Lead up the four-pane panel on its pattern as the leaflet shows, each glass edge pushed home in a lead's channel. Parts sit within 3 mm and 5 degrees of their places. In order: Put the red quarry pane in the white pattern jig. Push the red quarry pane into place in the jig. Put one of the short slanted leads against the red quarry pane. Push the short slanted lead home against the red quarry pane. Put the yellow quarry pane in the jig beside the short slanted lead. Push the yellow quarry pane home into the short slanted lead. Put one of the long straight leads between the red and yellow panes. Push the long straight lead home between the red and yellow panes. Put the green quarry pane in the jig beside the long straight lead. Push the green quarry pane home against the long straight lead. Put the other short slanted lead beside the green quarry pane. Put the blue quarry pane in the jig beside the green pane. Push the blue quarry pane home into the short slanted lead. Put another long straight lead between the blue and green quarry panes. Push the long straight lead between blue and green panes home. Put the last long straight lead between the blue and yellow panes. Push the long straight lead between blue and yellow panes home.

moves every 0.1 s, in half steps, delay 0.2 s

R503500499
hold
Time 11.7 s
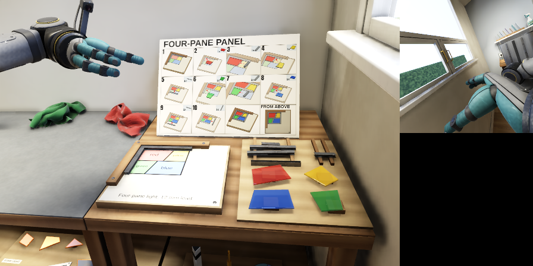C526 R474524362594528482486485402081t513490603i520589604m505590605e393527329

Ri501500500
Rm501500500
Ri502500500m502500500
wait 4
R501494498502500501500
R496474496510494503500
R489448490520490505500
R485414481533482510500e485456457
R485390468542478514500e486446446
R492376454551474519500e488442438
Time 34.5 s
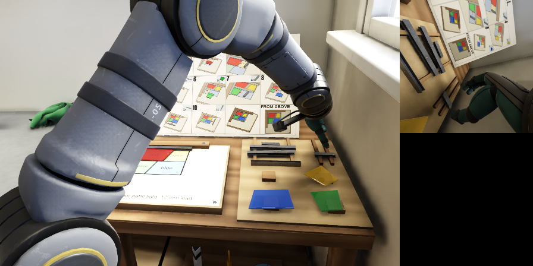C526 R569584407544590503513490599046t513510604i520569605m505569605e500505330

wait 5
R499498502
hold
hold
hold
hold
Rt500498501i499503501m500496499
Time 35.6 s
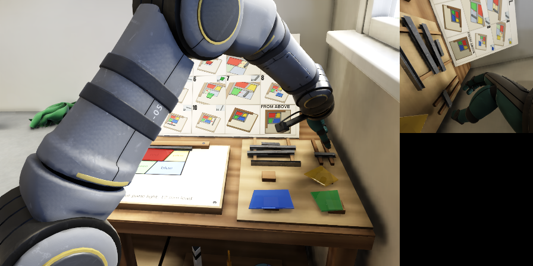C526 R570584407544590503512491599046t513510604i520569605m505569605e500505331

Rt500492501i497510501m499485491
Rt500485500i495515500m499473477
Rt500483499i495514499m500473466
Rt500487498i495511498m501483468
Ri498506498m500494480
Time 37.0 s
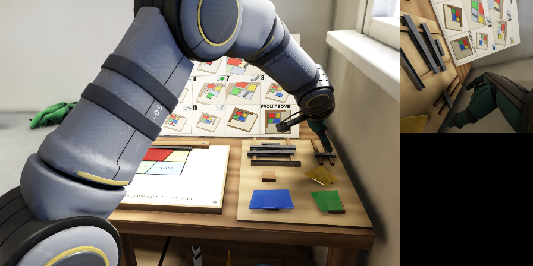C526 R570585408543590502513492599042t513501605i512575605m505537563e500506332

R508518511492502503500t500511500i500489500
R507520508494502504500t500509500i500494500
R506522505496502504500t500498500i500498500
R504520504t501507499i502489498m500500499
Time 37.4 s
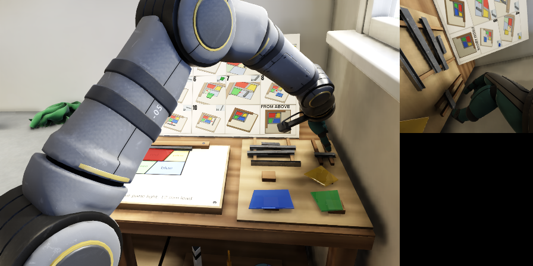C526 R571588409542591497514497599023t513514605i512562606m505537562e499510338

R504520502497500505500t500501500i500498500m500500501
R501516503499500506500t500505499i500495499m500500501
R500516500t501515496i501488496m500500498
R500514500t500502500i500502500m500500499
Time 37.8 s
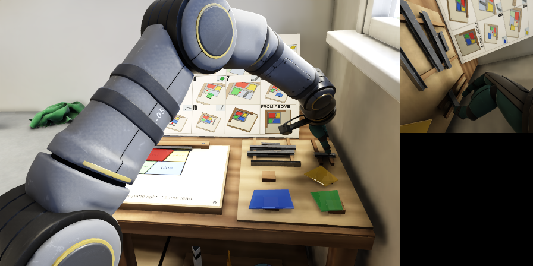C526 R572591410540592495515499599013t513519604i514554605m505537562e499513340

R500512500501500503500m500500501
R500512500i499509502m500500501
R500510500
R500510500
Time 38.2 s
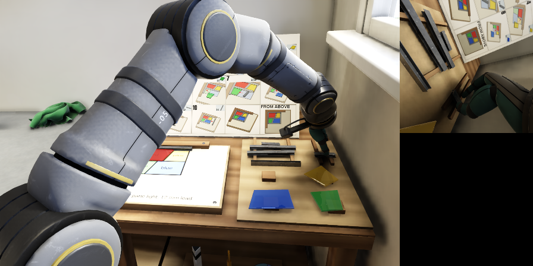C526 R572594410537593494515500599008t513524604i513554604m505536562e501514341

R500508500t500499500
R500506500
hold
hold
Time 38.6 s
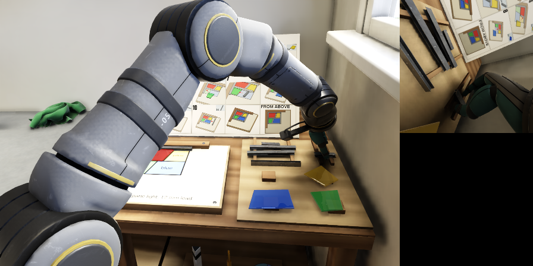C526 R572596410537593495515500599013t513522604i513557605m505537562e501515341

hold
Rt500503500i500498500
Rt500505500i500496500
hold
Rt500504500i500496500
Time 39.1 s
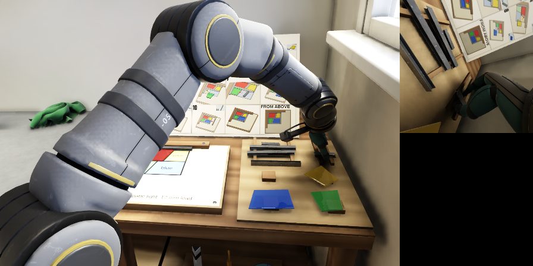C526 R572596410537593495515500599012t513522604i513556605m505537562e501515341

Rt500504500i500496500
Rt500504500i500496500
Rt500504500i500496500
Rt500501500i500499500
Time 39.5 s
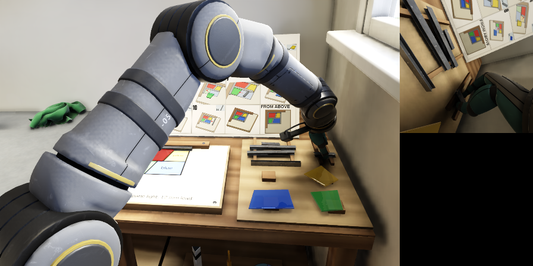C526 R572596410537593495515500599004t513527604i513552605m505536562e501515341

Rt500504498i501495498m500500499
Rt500506498i501493498m500500497
Rt500504499i500497499
Ri500497499m500500497
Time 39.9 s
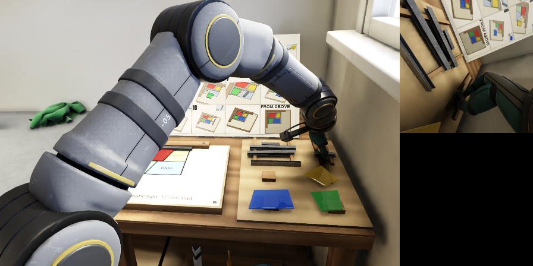C526 R572596410537593495515500599001t513529604i513549605m505537562e501515341

Rm500500497
Rt501505499i501496499
Rm500500498
Rm500500498
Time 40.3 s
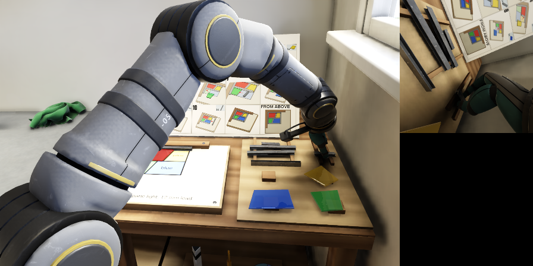C526 R572596410537593495515500599001t513529604i513549605m505537558e501515341

Ri500495498
R500496500t500505498
R500492500i501494498m500500499
R496480500501498498500t501506498
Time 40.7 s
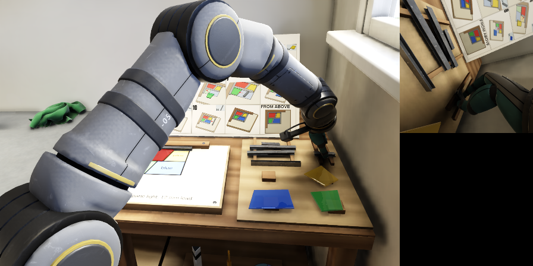C526 R572596410537593495515500599000t513530604i513549605m505537556e501515341

R487464500503494499500m500501499
R469452500504482497500m500501499e496460462
R445444502507462495500t501507498i501494498e507450436
R423446502509444491500m500500499
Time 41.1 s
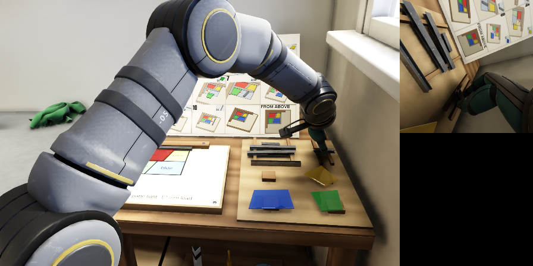C526 R571593410537593496513499599000t513530604i514549605m505537555e501514340

R411452505505430489500i501493498
R401462507501424489500t501508498i501492498m500500499
R397470509494420490500t501509497i501491497m500500499
R393478509489420490500t501510497i501490497
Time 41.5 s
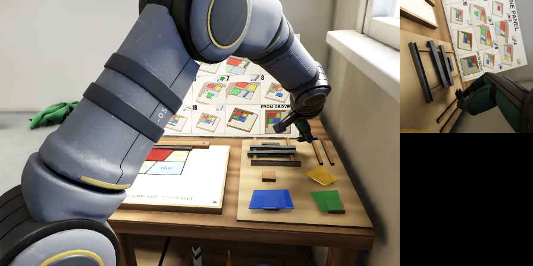C526 R559584410541591511483496598000t513530604i514549605m505538554e502506329

R388482510482422491500
R378486511479424492500e475488505
R371490512478424491500e469488514
R364494513479430492500e463488517
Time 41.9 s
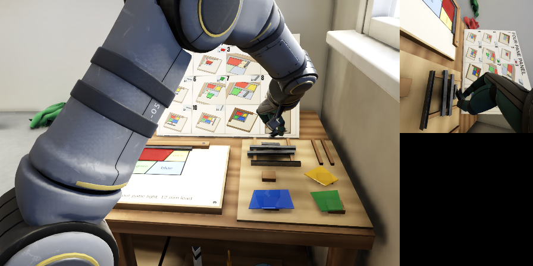C526 R541580412538589523442504581000t513531604i513548605m505538553e500502325

R358498512485436495500
R355502513491450500500
R355508513499466506500
R358514512503480513500
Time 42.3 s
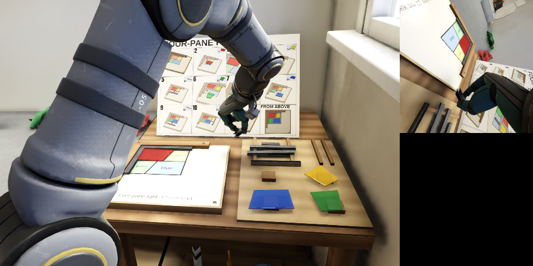C526 R519580414533590528416514552000t513531604i513548605m505538553e494500328

R365522511506490519500
R378528511505494521500
R399534510505496518500e505506507
R425538508503498513500
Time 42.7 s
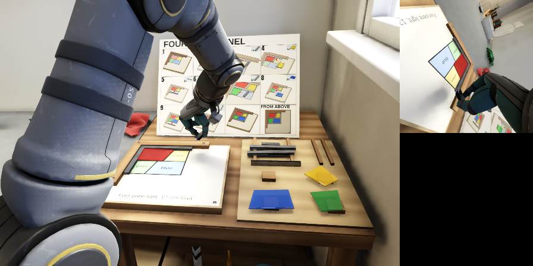C526 R495582416523592533409508541000t513531604i513548605m505538553e489497328

R451538505503498508500
R472532502
R488520501501500503500
hold
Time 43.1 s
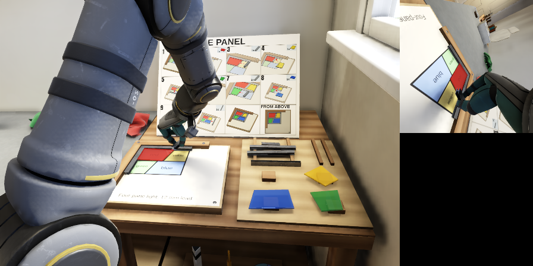C526 R483588417516592535408501540000t513531604i513548605m505538553e489499330

hold
hold
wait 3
R500508500499506502500
R501518498499510502500
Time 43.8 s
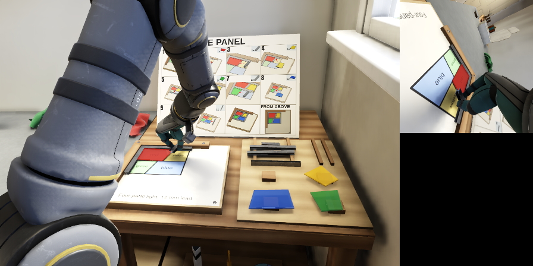C526 R482590417515593535408500540000t513531604i513548605m505538553e490500331

R501524498
R501522498500506500500
hold
R500508500
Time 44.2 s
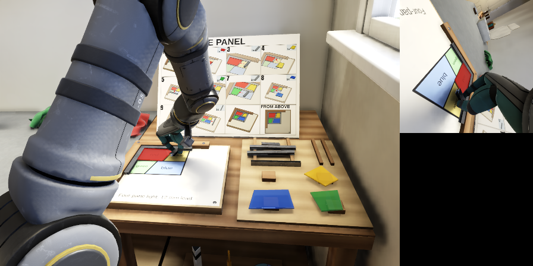C526 R482593417516593534410499544000t513531604i513548605m505538553e491500331

hold
hold
hold
Rt500507498i501493497
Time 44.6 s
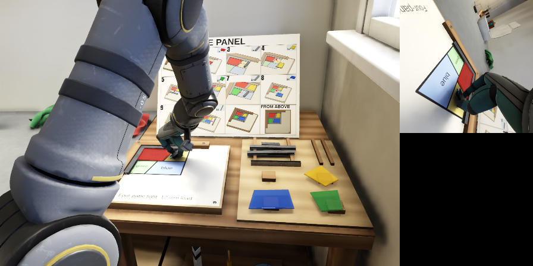C526 R482594417516593534411499545000t513531604i513548605m505538553e492501332

Rt500502499i500497499
Rt500499500i500501500
R502498501t500499500i500501500
Rt500499500i500502500
Rt501498500i500502500
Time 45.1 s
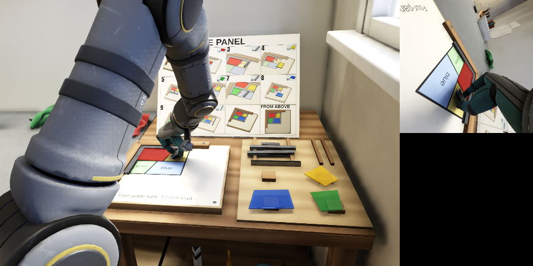C526 R482594417516593534411500545002t513529604i513549605m505538553e492501332

Rt500496500i499504500
hold
Rt500498500m500500501
Rt500499500i500501500m500499504
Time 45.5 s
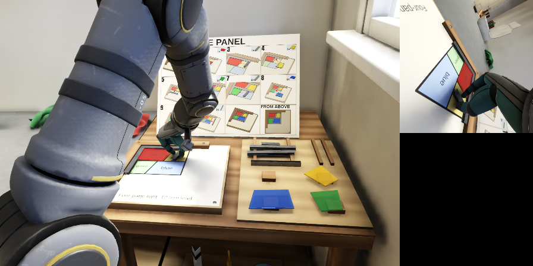C526 R482594417516593534411500545006t513526604i513553605m505538553e492501332

Rt500499500m500499503
Rm500499506
hold
hold
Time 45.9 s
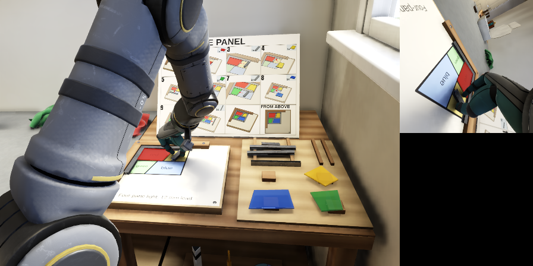C526 R482594417516593534411500545008t513525604i513554605m505537556e492501332

R501498498501500503500m500501503
R501498498505498513500m500500502
R504498497512496526500m500500502
R507496499519494538500
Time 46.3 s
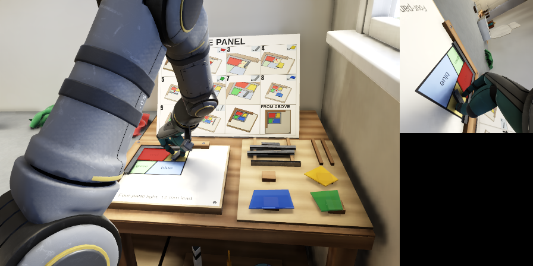C526 R482594417516593534410499545008t513524604i513554605m506536561e492501332

R509494500524494545500
R509494500523494547500
R506494501522496542500e567550486
R496496504514496529500
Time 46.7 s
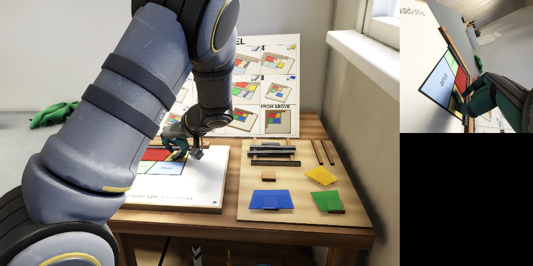C526 R482594417495590543412476541008t513524604i513554605m506536562e500505330

R483498507
R475498510
R470498512
R471500510
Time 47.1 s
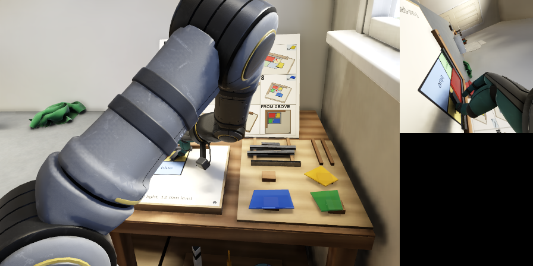C526 R480593418480585549416459536008t513524604i513554605m506536562e508511329

R473500509
hold
R492500503
hold
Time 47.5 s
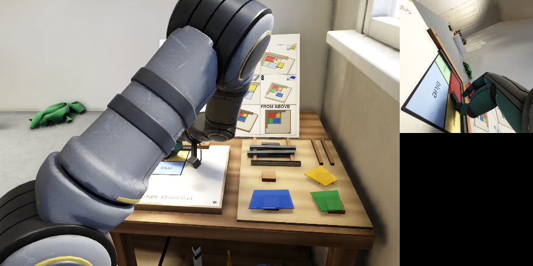C526 R476593419480585549416459536009t513524604i513554605m506536562e508512330

Rt500501500
hold
hold
Rt501502500
Rt501503500
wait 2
R507500499t501497500i500506500
R514496494500502500500t501490499i500511500
R525478490498508499500t501482499i500516500
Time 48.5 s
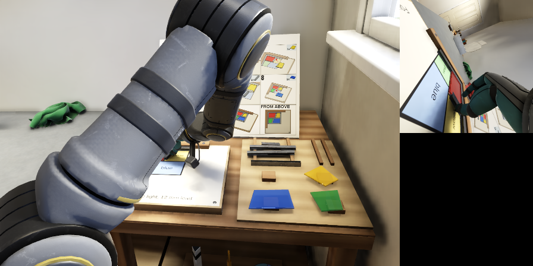C526 R475593419480585549416459536010t512523605i513555605m506536562e507511330

R534458486496520498500t501477499i500518500
R553444479494548499500t500480499i500516500
R570444472492576503500t500490500e463432417
R579456466492594507500
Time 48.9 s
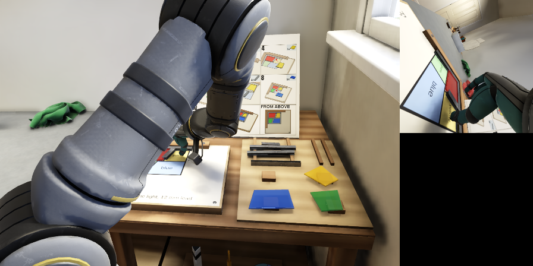C526 R479589418484585549419460542038t513504604i513573606m506536562e506509328

R581470462494602513500t500501501
R582482460497604521500
R585486459502606528500
R590488462508608533500
